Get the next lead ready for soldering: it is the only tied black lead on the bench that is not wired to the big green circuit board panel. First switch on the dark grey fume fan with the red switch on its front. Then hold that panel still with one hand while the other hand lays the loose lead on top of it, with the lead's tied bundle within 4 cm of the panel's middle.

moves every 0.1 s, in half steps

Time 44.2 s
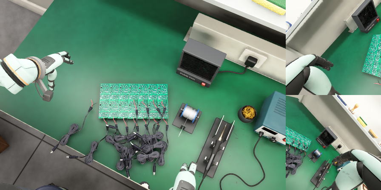C569 R521673260500600500546500589081t513490603i518589604m503590605e500635166 L441692340500600500454500411081t513510603i518411604m503410605e359665335

R496496498 L496496500
Rt500499500i500502500
Rt500493497i500508496m500505498 L498498498
Rt499487493i500515491m500512493 L498498498
Rt500483489i500518488m500516490
Rt499486489i500515489m500515489
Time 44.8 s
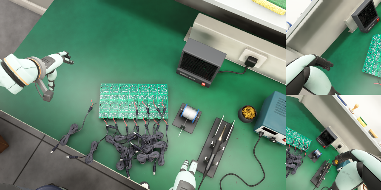C569 R521673260500600500546500589081t512478597i518600599m503600599e500635166 L441692340500600500454500411081t513510603i518411604m503410605e359665335

Rt499491492i500511491m500511492
Ri500508492m500506495
Rt500498498i500506494
Rt502499499i500504495
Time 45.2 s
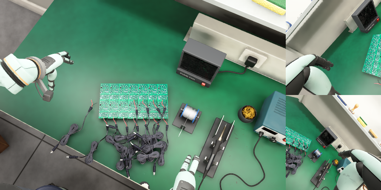C569 R521673260500600500546500589081t511469590i517609593m503611591e500635166 L441692340500600500454500411081t513510603i518411604m503410605e359665335

R500496500i500503495
R513494507508506501500i501503496
R538492518518514506500e524518506
R567490531529524509500i500499500e539532512
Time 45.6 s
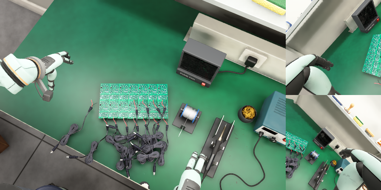C569 R525672262498600506550496586081t513469589i518612589m503611591e502637166 L441692340500600500454500411081t513510603i518411604m503410605e359665335

R598494544541532514500e549542517
R624500552551540517500e558552526
R641512562554544519500e565560538
R648528571556544519500e567564557
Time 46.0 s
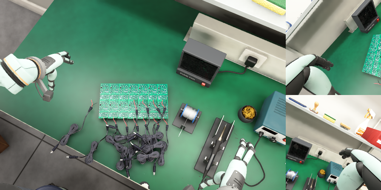C569 R551673275491590542574478564081t513469589i518611590m503611591e514648172 L441692340500600500454500411081t513510603i518411604m503410605e359665335

R645546580554542519500
R628560593551534515500e559560592
R598566604545522508500e550550607
R561558616538506502500e537540620
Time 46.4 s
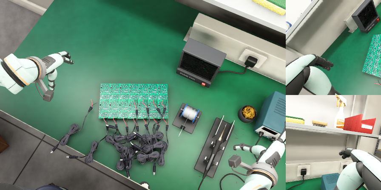C569 R579685296494568573589471535081t513469589i518610590m503611591e526660190 L441692340500600500454500411081t513510603i518411604m503410605e358665335

R525548621528492497500e522528629
R494532620519480492500e507514631
R469512614509468489500e494500628
R450498602499462488500e484492623
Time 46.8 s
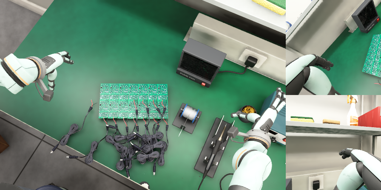C569 R580694323484557581582462543081t513469589i518610590m503611591e528662217 L441692340500600500454500411081t513510603i518411604m503410605e358665335

R442488585491462489500e472486604
R442482565483466488500
R449478545481474488500
R461476530483480488500
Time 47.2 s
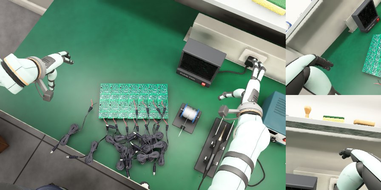C569 R569692337471565570567461564081t513469589i518610590m503611591e522658235 L441692340500600500454500411081t513510603i518411604m503410605e359665335

R472480517487488493500
R483486508490494495500
R492492501496498498500
hold
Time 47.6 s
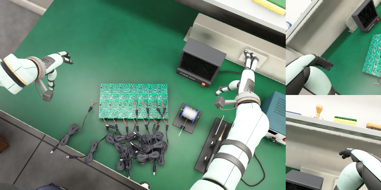C569 R564690340469573561559464573081t513469589i518610590m503611591e519655240 L441692340500600500454500411081t513510603i518411604m503410605e359665335

hold
hold
hold
R494494497
R492492495
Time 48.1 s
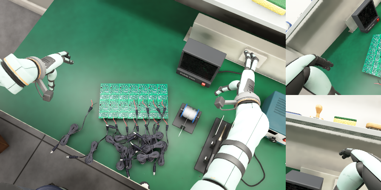C569 R564689340469573561559464572081t513469589i518610590m503611591e520655240 L441692340500600500454500411081t513510603i518411604m503410605e359665335

hold
hold
hold
R494498497 L498498500
R496508500e501516510 L498508500e500502502
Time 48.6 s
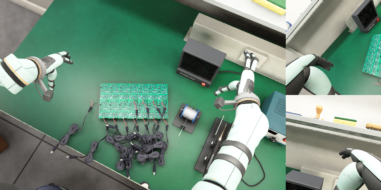C569 R564689340469573561559464572081t513469589i518610590m503611591e520654239 L441692340500600500454500411081t513510603i518411604m503410605e359665335

R498524500e505528511 L498524500e497504506
R498540502498500500500e509538507 L500536502498500500500e499516510
R498550502498500502500e512542505 L500546504e501524512
R498550502e514542505 L498548502e501528514
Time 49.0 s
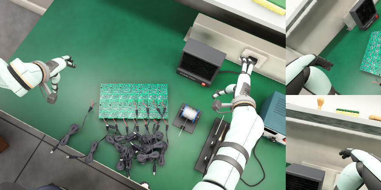C569 R564699341468573560559466573081t513469589i518610590m503611591e522661239 L441701341500600499454499411081t513510603i518411604m503410605e358667337

R498544498e514544501 L498546498e505534515
R496534498e512538501 L498534498500500500500e505532515
R496528498e510536503 L496530498e507530513
R496534498e512540503 L496536500e504534517
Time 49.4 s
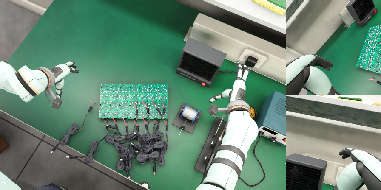C569 R564709341468573561559465573081t513469589i518610590m503611591e525669238 L441711341499600499454499411081t513510603i518411604m503410605e358674340

R496534498e510540503 L498536500e507536515
R496536498e510542501 L498536498e507538515
R496534498e512544501 L496534498e507538515
R494528497e510540501 L496530498e505532513
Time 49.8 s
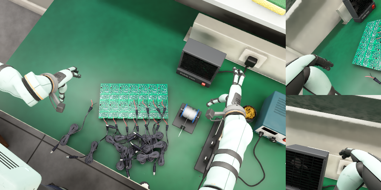C569 R564718341468573561559465573081t513469589i518610590m503611591e527677236 L441720341499600499454499411081t513510603i518411604m503410605e359681343

R494522495e508536501 L496526496e505528511
R494518495e508540499 L496524496e505526509
R494512495e509542495 L496516496e503524506
R496500496502500498500e507530495 L494504495502500500500e502512502
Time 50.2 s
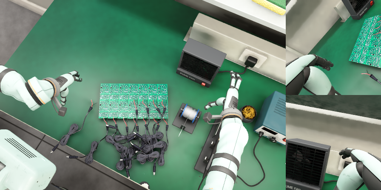C569 R564724340468573561559465573081t513469589i518610590m503611591e529685234 L441726340500600499454499411081t513510603i518411604m503410605e359686344

R496486496e502510500 L496492496e500498498
R493484493
hold
hold
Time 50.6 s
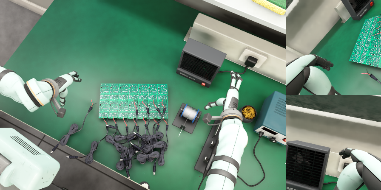C569 R563722340469572562559464572081t513469589i518610590m503611591e529685232 L441725339500600500454500411081t513510603i518411604m503410605e359684344

hold
R507512515500498504500t499505505i500493506m500494505
R513526529499496508500t499510508i500488509m500488509 L496498498500500498500
R520536540497496512500t500509508i500497502m500498501
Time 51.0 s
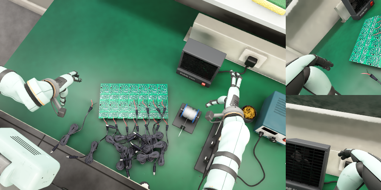C569 R565725343466572560559466573081t513473593i518605595m503606595e530689237 L441725340500600500454500411081t513510603i518411604m503410605e359685344

R522540544497496514500t500511506i500492504m500496501
R518542546496498516500t500498498i500496502m500495503
R514544546498498516500t500498498i500496503m500496504
R502542542499498514500t500498499m500496503
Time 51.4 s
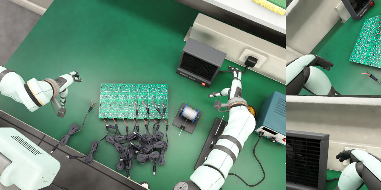C569 R570735354455569557560476576081t513477596i517599598m503601599e529700255 L441726340500600500454500411081t513510603i518411604m503410605e359685344

R491540535499498510500t500501501
R483532527499498506500t500503502
R478528522500500502500t500510504i500492503m500495502
R476522516t500500501i500499500m500500501
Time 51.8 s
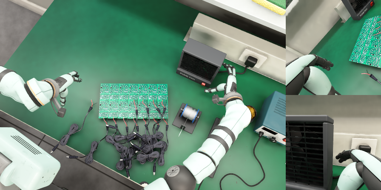C569 R568742360450567556560480577081t513479598i517598599m503599600e526710264 L441726340500600500454500411081t513510603i518411604m503410605e359685344

R479516512t500502501i500498501m500499500
R483512508t500497499i500504499m500502500
R485508505m500501499 L498498500
R490504499i500502499
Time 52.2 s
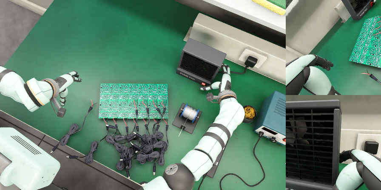C569 R565747364451567556560480577081t513481599i518598600m503598600e525711266 L441726340500600500454500411081t513510603i518411604m503410605e359685344

hold
R494496495
hold
Rt500504502i500497502m500498502
R494494495t500506503i500495503m500496503
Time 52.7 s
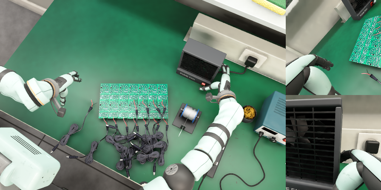C569 R565747364451567556560480577081t513481599i518598599m503598600e525711265 L441726340500600500454500411081t513510603i518411604m503410605e359685344

R495492493i500494503m500496503
Ri500494504m500495503
Ri500495503m500495503
Rt500504502i500498501m500495502
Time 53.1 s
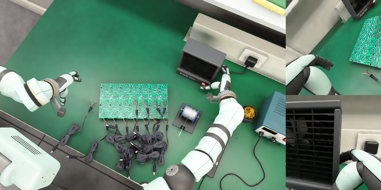C569 R565747363451567556561480577081t513487602i517592603m503592604e526711265 L441726340500600500454500411081t513510603i518411604m503410605e359685344

Ri500501499m500494501
Rt500504502m500495500
Rt500504501m500495500
Rt500504501m500495500
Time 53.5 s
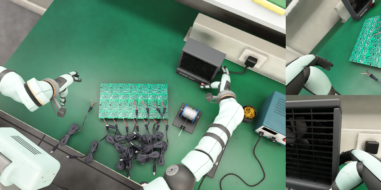C569 R565747363451567556560480577081t512490603i517592602m503586605e526711265 L441726340500600500454500411081t513510603i518411604m503410605e359685344

Rt500499500m500494500
Rm500494500
Rt500507502i500497501m500498500
Rt501521504i500489503m500494500
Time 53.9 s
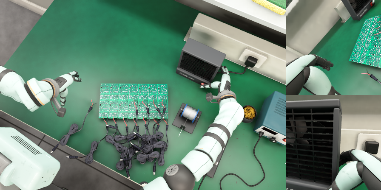C569 R565747363451567556560480577081t512490603i517592602m503582605e526711265 L441726340500600500454500411081t513510603i518411604m503410605e359685344

Rt501534503i500481504m500490500
Rt501536502i500482503m500487500
Rt500534499i500485503m500481498
Rt500535497i500485503m500480498
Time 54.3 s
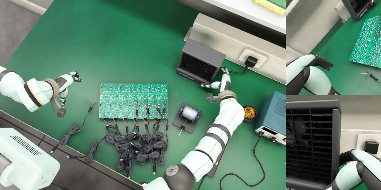C569 R565746363450567556560480577072t514497605i517581605m504582605e526711265 L441726340500600500454500411081t513510603i518411604m503410605e359685344

Ri500485503
Rt499535498
R494498497
hold
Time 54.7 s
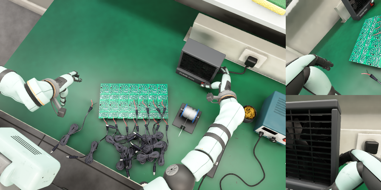C569 R565746363450567556560480577073t514496605i517582606m504580605e526711265 L441726340500600500454500411081t513510603i518411604m503410605e359685344

Rt498537498m500483499
R494498497
hold
hold
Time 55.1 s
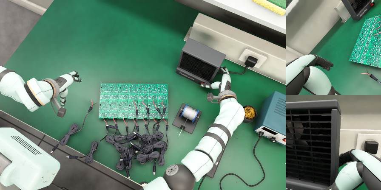C569 R565746363450567556560480577073t514496605i517582606m503580606e526711265 L441726340500600500454500411081t513510603i518411604m503410605e359685344

Rt497537498
hold
hold
hold
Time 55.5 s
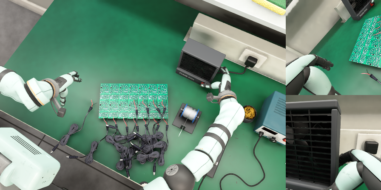C569 R565746363450567556561480577073t514496605i517582606m503580606e526711265 L441726340500600500454500411081t513510603i518411604m503410605e359685344

Rt496537498i501485503
hold
hold
Rt495536498i502480503m500484498
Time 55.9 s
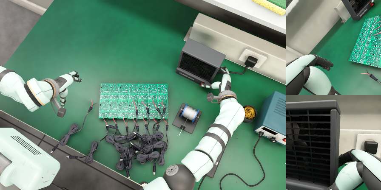C569 R565746363450566556561480577074t514496605i517585605m504580606e526711265 L441726340500600500454500411081t513510603i518411604m503410605e359685344

hold
hold
Rt495537498i501484502
hold
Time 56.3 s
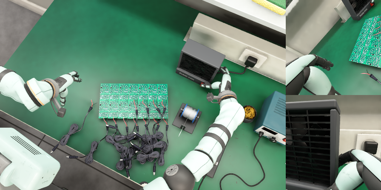C569 R565746363450566556561480577073t513495605i518582606m504579606e526711265 L441726340500600500454500411081t513510603i518411604m503410605e359685344

hold
hold
hold
hold
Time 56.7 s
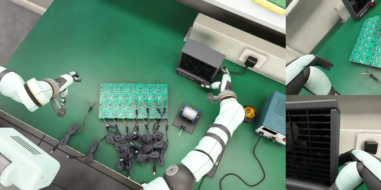C569 R565746363450566556561481577072t513495605i518581606m504579606e526711265 L441726340500600500454500411081t513510603i518411604m503410605e359685344

hold
Ri501487502
hold
hold
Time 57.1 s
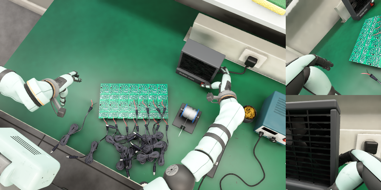C569 R565746363450566556561481577072t513496605i518582606m504579606e526711265 L441726340500600500454500411081t513510603i518411604m503410605e359685344

hold
hold
hold
hold
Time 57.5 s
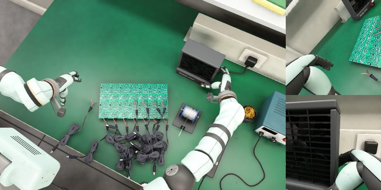C569 R565746363450566556561481577073t513496605i518582606m504580606e526711265 L441726340500600500454500411081t513510603i518411604m503410605e359685344

hold
hold
hold
hold
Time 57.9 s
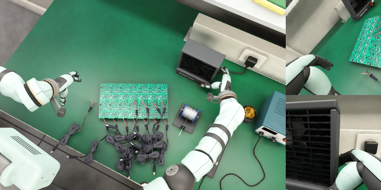C569 R565746363450566556561481577073t513496605i518582606m504580606e526711265 L441726340500600500454500411081t513510603i518411604m503410605e359685344

hold
hold
hold
hold
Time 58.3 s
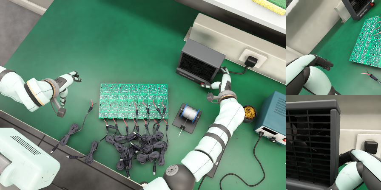C569 R565746363450566556561481577073t513496605i518582606m504580606e526711265 L441726340500600500454500411081t513510603i518411604m503410605e359685344

hold
hold
hold
hold
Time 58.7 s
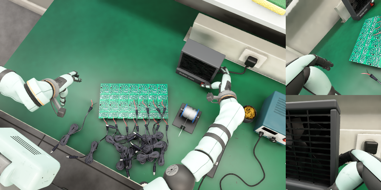C569 R565746363450566556561481577073t513496605i518582606m504580606e526711265 L441726340500600500454500411081t513510603i518411604m503410605e359685344

hold
hold
hold
hold
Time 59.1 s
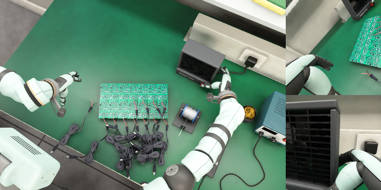C569 R565746363450566556561481577073t513496605i518582606m504580606e526711265 L441726340500600500454500411081t513510603i518411604m503410605e359685344

Ri501488502
hold
hold
hold
